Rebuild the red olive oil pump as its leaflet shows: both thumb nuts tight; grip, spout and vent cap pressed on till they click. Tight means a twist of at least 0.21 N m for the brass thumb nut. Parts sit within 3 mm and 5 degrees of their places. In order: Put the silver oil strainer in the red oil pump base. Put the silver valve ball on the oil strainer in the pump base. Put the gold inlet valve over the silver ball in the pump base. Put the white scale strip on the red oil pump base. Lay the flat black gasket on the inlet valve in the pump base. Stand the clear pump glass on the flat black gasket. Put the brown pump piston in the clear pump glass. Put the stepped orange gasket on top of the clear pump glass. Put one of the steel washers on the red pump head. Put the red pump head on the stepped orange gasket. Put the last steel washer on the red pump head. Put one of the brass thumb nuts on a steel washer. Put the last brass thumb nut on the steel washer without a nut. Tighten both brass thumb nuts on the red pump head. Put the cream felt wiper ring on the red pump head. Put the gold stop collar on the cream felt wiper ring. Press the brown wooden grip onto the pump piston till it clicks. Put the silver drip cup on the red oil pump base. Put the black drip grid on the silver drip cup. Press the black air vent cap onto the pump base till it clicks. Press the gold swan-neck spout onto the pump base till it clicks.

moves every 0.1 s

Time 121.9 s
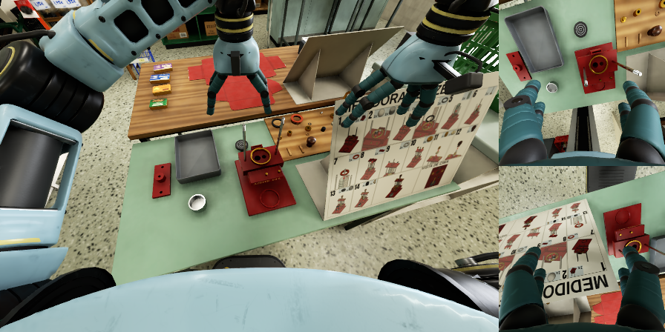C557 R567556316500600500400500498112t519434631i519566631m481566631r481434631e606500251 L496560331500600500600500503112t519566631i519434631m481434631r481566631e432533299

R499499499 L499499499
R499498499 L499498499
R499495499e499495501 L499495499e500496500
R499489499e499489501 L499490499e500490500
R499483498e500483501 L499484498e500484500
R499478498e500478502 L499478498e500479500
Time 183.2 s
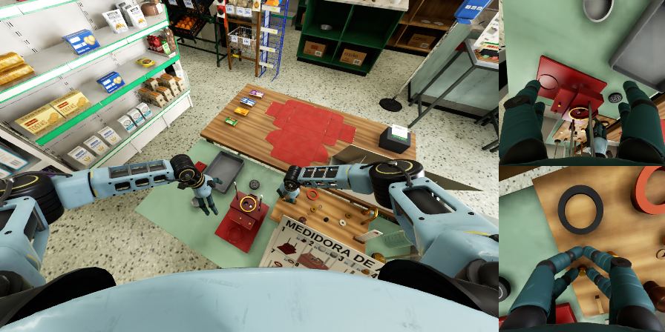C557 R548692331507599508573500432000t519495632i519508632m481514631r481488631e585583290 L465659315526597499503500600112t519566631i519434631m481434631r481566631e395574275

hold
Rt500507497r500510496
R500496499e500496503
R500489499e503492504
R497481500500503500500
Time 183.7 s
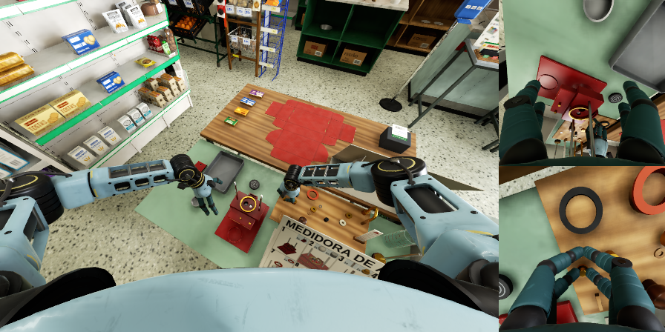C557 R548690330507599508573500432000t519496631i519508631m481513631r481490631e585581291 L465659315526597499504500600112t519566631i519434631m481434631r481566631e395574275

R492475501500508500500
R483472502500513500500
R473470504500518500500
R465472504499520500500
R459474504499521500500
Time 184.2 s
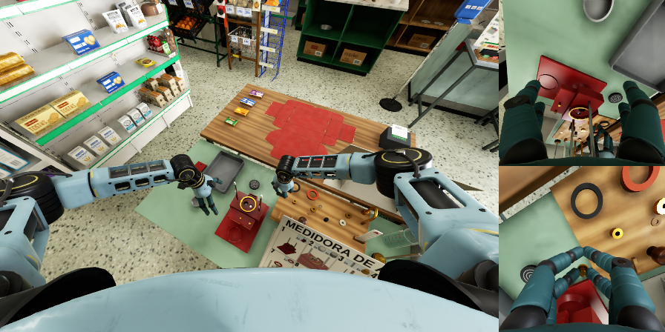C557 R538677332509599506555500417000t519496631i519508631m481513631r481490631e584577294 L465659315525597499503500600112t519566631i519434631m481434631r481566631e395574275

R456478503499521500500
R455480503500521500500
R455481502500522500500
R454482501500522500500
R454482498500521500500
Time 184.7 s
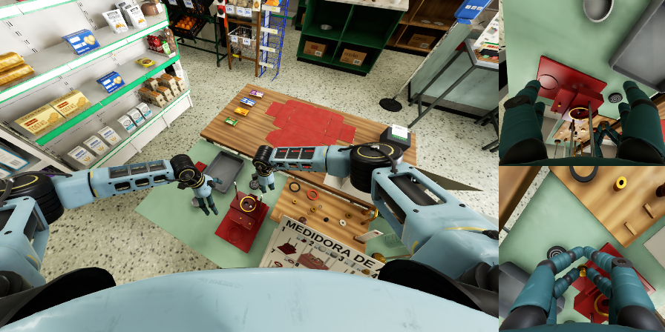C557 R517669334510599502524500403000t519496631i519508631m481513631r481490631e571577297 L465659315525597499504500600112t519566631i519434631m481434631r481566631e395574275

R455483493500521500500
R462486485501519500500
R471492477501515500500
R482499469501509501500
R492504464
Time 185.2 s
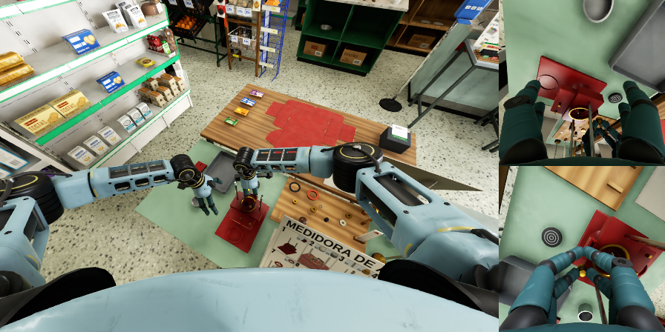C557 R503665325510599501501501400000t519496631i519508631m481513631r481490631e562577298 L465659315526597499504500600112t519566631i519434631m481434631r481566631e395574275

R497506464e505502499
R499506468499501500500
R499504476
R500502486
hold
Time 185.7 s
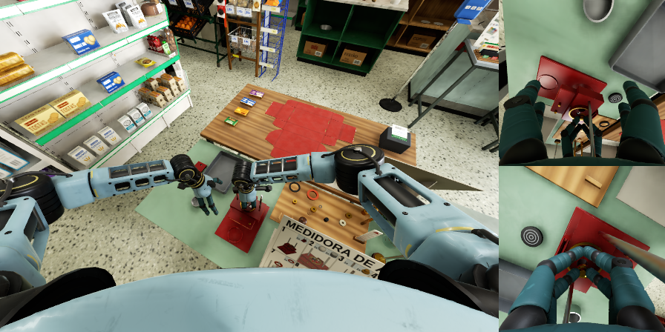C557 R502667314510599500500500400000t519496631i519508631m481513631r481490631e564579297 L465659315526597499503500600112t519566631i519434631m481434631r481566631e395574275

hold
hold
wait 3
R500503500
R501507500
R501510500
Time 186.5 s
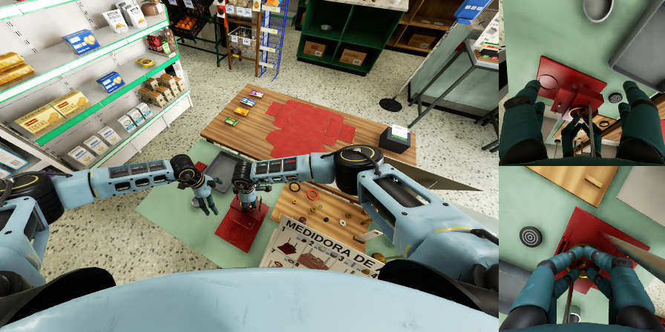C557 R502668314510599500500500400000t519496631i519508631m481513631r481490631e563579297 L465659315526597499503500600112t519566631i519434631m481434631r481566631e395574275

R501509500
hold
R501502499
hold
hold
hold
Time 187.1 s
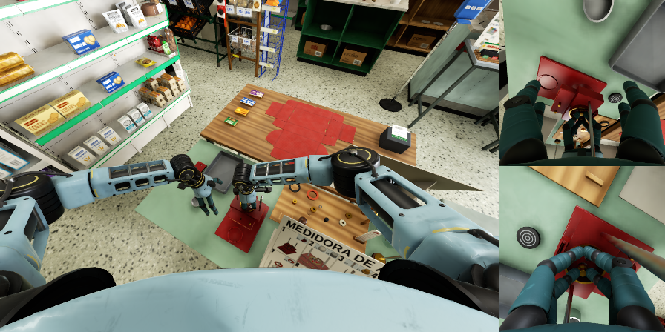C557 R503671314510599500500500400000t518496631i519508631m481513631r481490631e562580296 L465659315526597499503500600112t519566631i519434631m481434631r481566631e395574275

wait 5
R502500499
hold
hold
hold
Rt500504497i500492496m500492496r500508496
Rt500497499i500499498m500497498r500502498
Rt500489500i500507500m500503500r500495500
Rt500487501i500510501m500505501r500493501
Rt500488501i500509501m500505501r500493501
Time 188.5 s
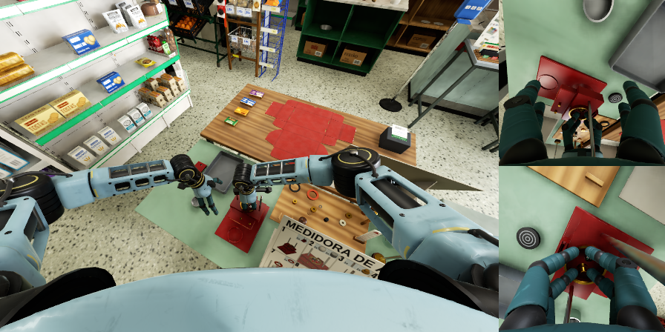C557 R503671314510599500500500400011t518487630i519514631m481516631r481485631e562580297 L465659315526597499504500600112t519566631i519434631m481434631r481566631e395574275

Rt500491500i500506500
Rt500493501r500498500
Rt500497501
Rt500501500
hold
Rt500502500r500498501
hold
Rt500501500r500497500
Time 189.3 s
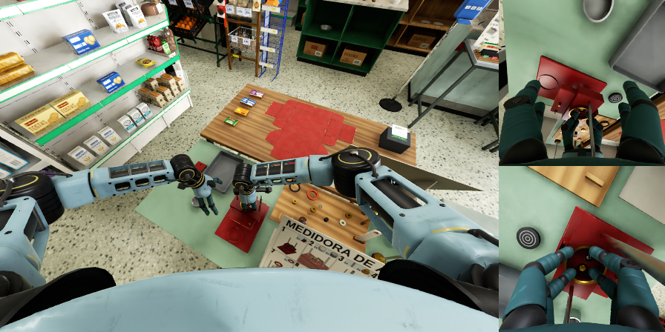C557 R503671314510599500500500400020t518482631i519518631m481518631r481483631e563580297 L465659315526597499504500600112t519566631i519434631m481434631r481566631e395574275

hold
R501495501t500499500i500501501r500496501
R501487505t500499500r500496501
R502483515i500501500r500496501
R503485528r500499500
R509488537r500501500
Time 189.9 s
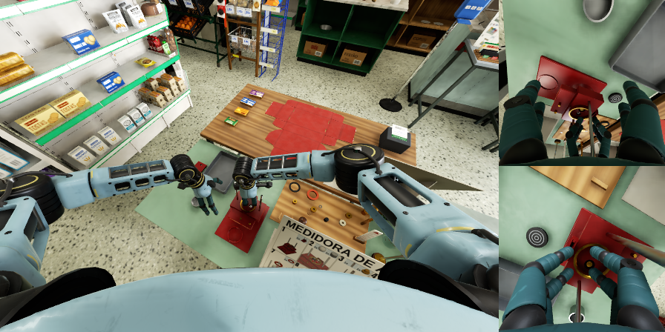C557 R503666320510599500500500400022t518481631i519519631m481518631r481479632e563578298 L465659315526597499504500600112t519566631i519434631m481434631r481566631e395574275

R518489537500501501500
R533490527501503501500
R549490512501506502500
R559491497501507503500
R564492486500507503500
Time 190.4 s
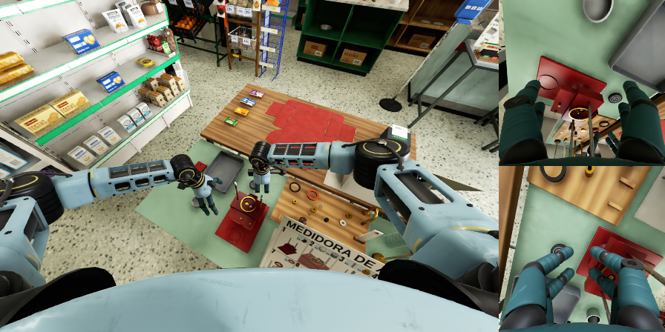C557 R519662329508600500494500400022t518481631i519519631m481518631r481480631e576574297 L466659315526597499504500600112t519566631i519434631m481434631r481566631e395574274

R563492478500507502500
R561492474500508502500
R559492471500508502500
R559492469499508502500
R558492468499507502500e550483462
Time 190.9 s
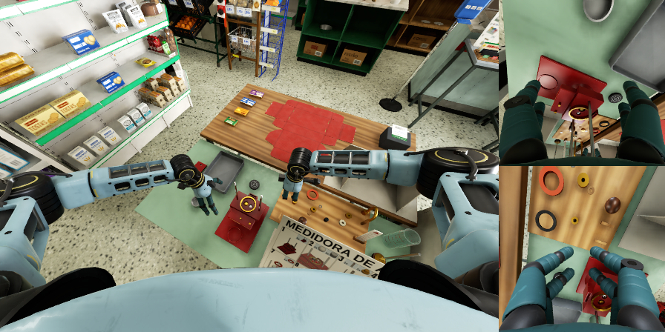C557 R545658319504600501482501402022t518481631i519519631m481518631r481480631e603568286 L465659315526597499503500600112t519566631i519434631m481434631r481566631e395574275

R558492467499507502500e547482457
R557492467500507503500e542482453
R557492466500508502500
R557492467500508502500
R558493468500507502500
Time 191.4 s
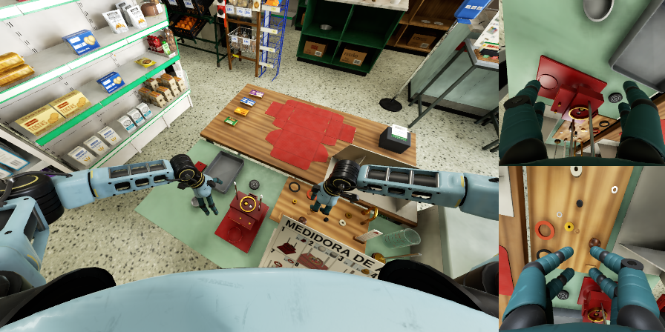C557 R571655305500600501471501404022t518481631i519519631m481518631r481480631e622560264 L465659315526597499503500600112t519566631i519434631m481434631r481566631e394574275

R558494469500507502500
R558495470500507502500
R558497471500508502500
R559499471501508502500
R558501472501507502500
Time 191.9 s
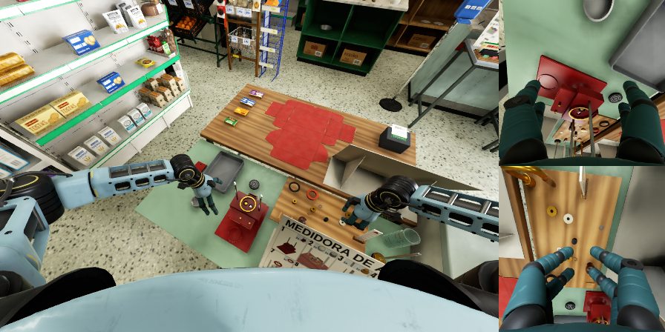C557 R594653294496600502462500408022t518481631i519519631m481518631r481480631e629552238 L465659315526597499503500600112t519566631i519434631m481434631r481566631e394574275

R555503472501507502500e500488463
R548505475501506501500e498492471
R539505480e498495479
R526503486500502500500
hold
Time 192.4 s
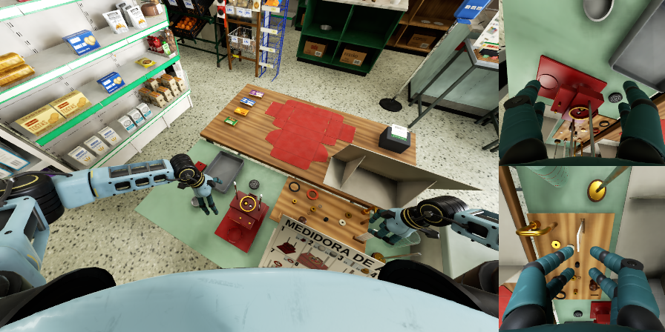C557 R618655283494600504454500411022t518481631i519519631m481518631r481480631e628547226 L465659315525597499503500600112t519566631i519434631m481434631r481566631e394574275

R504500497
hold
hold
hold
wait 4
R497499499
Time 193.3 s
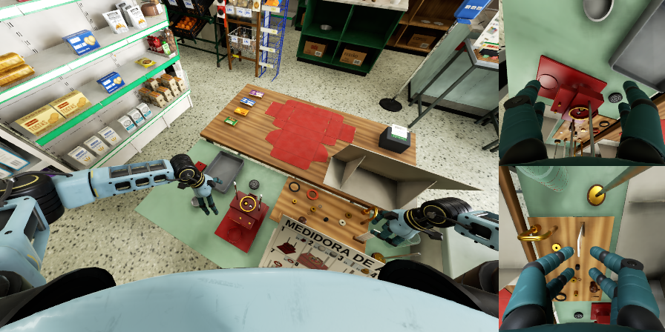C557 R619655283494600503453500412022t518481631i519519631m481518631r481480631e628547225 L465659315525597499503500600112t519566631i519434631m481434631r481566631e394574275

hold
hold
hold
R499508501
R500517503500499500500
R500522503
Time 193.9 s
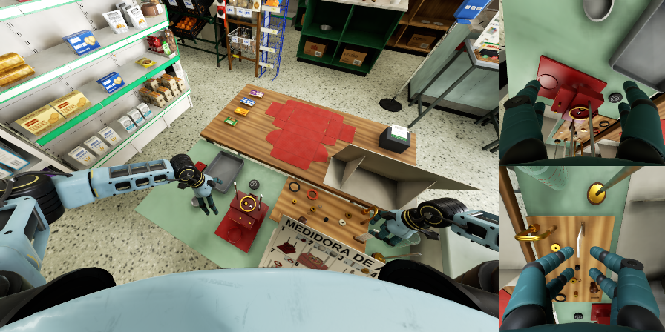C557 R618658283494600503453500411022t518481631i519519631m481518631r481480631e629548228 L465659315525597499503500600112t519566631i519434631m481434631r481566631e395574275

R500521502
R500513500
hold
R499500498
hold
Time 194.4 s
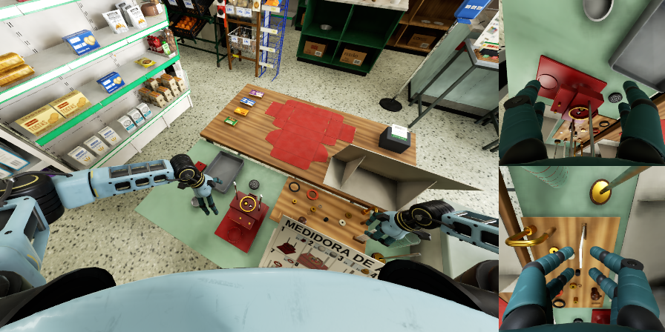C557 R619663284494600503454500411022t518481631i519519631m481518631r481480631e629550232 L465659315525597499504500600112t519566631i519434631m481434631r481566631e394574275

hold
hold
hold
Rt500505500i500496500m500494500r500506500
hold
Rt500505500i500496500m500494500r500506500
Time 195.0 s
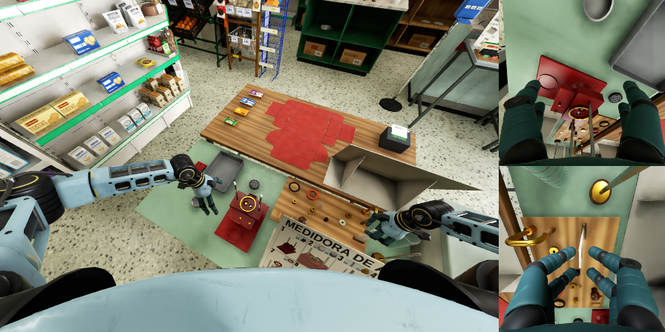C557 R618663284494600503454500411015t518485631i519516631m481514631r481485632e629550232 L465659315525597499504500600112t519566631i519434631m481434631r481566631e394574275

Rt500505500i500496500m500494500r500506500
Rt500505500i500496500m500494500r500506500
Rt500505500i500496500m500494500r500506500
Rt500505500i500496501m500494500r500506500
Rt500505500i500496501r500505500
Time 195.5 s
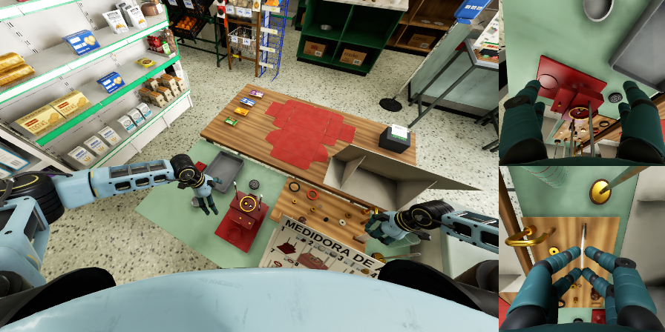C557 R618663284494600503454500411003t518492631i519511631m481507632r481492632e629550232 L465659315525597499503500600112t519566631i519434631m481434631r481566631e394574275

Rt500505500i500495500
Rt500501500
Rt500505497i500491496m500491495r500509495
Rt500509494i500485492m500483491r500516491
Rt500513493i500480489m500479488r500521488
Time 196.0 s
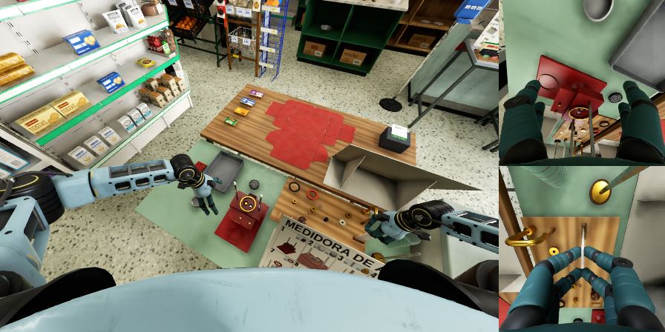C557 R618663284494600503454500411000t518494630i519508631m481505631r481494631e629550232 L465659315525597499503500600112t519566631i519434631m481434631r481566631e394574275

hold
R499496499
R499490499
R499485500
R499482499
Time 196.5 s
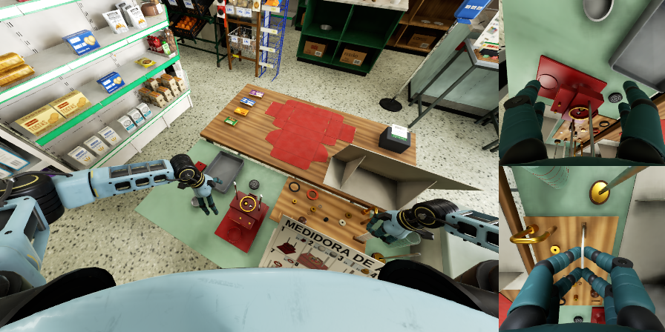C557 R618660284494600503454500411000t518495630i519508631m481505631r481494631e629549230 L465659315525597499503500600112t519566631i519434631m481434631r481566631e394574275

R498481500
R496479501
R487478504
R475477508
R461477514
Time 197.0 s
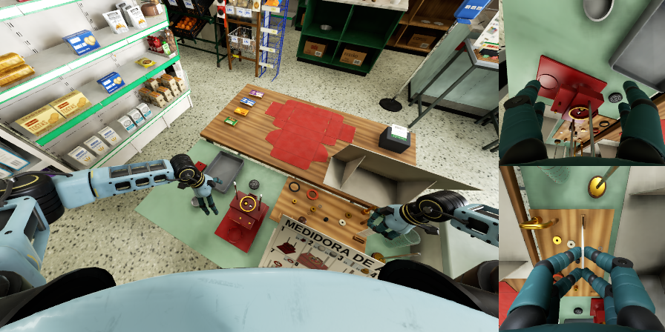C557 R613651286494600503454500411000t518495630i519508631m481505631r481494631e628547226 L465659315525597499503500600112t519566631i519434631m481434631r481566631e394574275

R452479517
R446482520
R443484520
R442486521
R442488521
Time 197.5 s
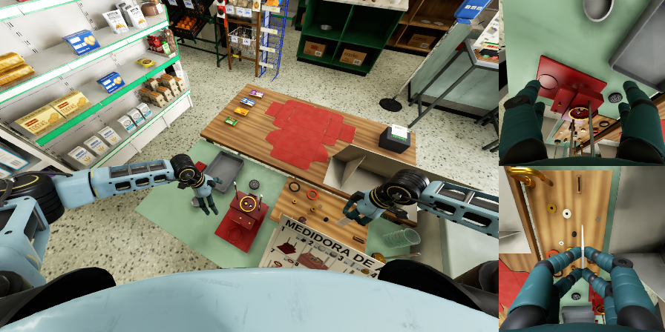C557 R591644294494600503454500411000t518495630i519508631m481505631r481494631e629550236 L465659315525597499504500600112t519566631i519434631m481434631r481566631e395574275

R442489521
R442490522
R442491521e488511554
R442491522
R443491522
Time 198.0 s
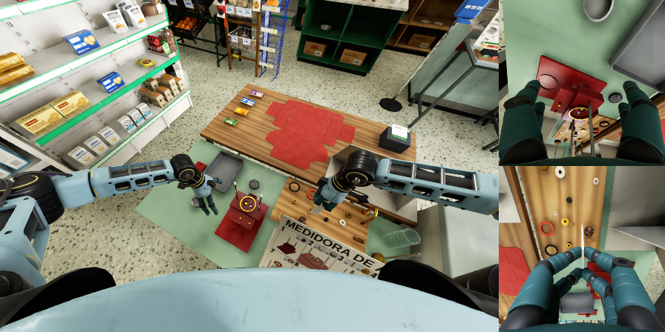C557 R563639305494600503454500411000t518495630i519508631m481505631r481494631e625556259 L465659315525597499504500600112t519566631i519434631m481434631r481566631e394574275

R442492522
R442493522
R442494522501501501500
R442494522
R442495522e455507543
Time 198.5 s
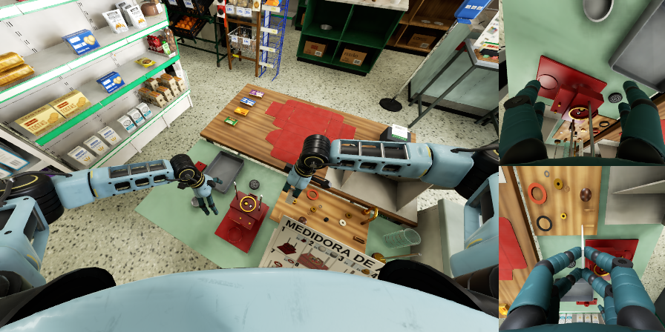C557 R540637314494600503453500412000t518495630i519508631m481505631r481494631e610560282 L465659315525597499504500600112t519566631i519434631m481434631r481566631e395574275

R442496521e451505540
R442498521e449505535
R443500520
R445503518
R452505514
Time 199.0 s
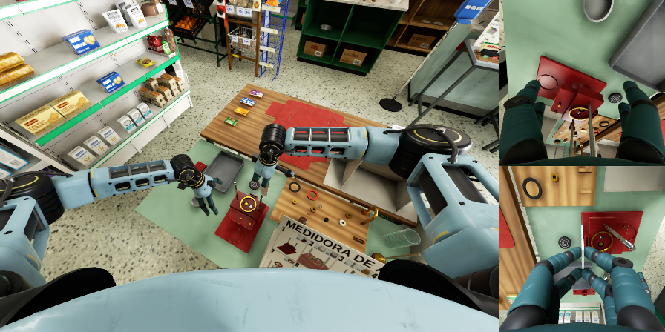C557 R512637324494600503453500412000t518495630i519508631m481505631r481494631e588564297 L465659315525597499503500600112t519566631i519434631m481434631r481566631e395574275

R462506509
R476505505
R489503502
hold
hold
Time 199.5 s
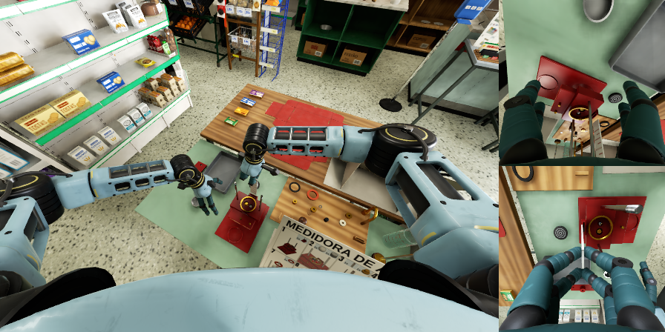C557 R503639327494600504453500412000t518495630i519508631m481505631r481494631e577566300 L465659315526597499504500600112t519566631i519434631m481434631r481566631e395574275

hold
R501500499
hold
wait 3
R503500499
hold
